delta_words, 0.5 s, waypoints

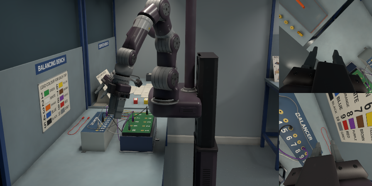R -252 442 1762, -68 73 -6, -71 -64 29, 31. L -104 357 1112, -23 97 -11, -48 -1 88, 50. Base. Camera 696, 0 24 97, 100 2 0

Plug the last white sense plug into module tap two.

R left 54 down 28 away 116 tipaway 40 ccw 33 tipleft 9 open 14 L right 0 tipaway 0 B500500500
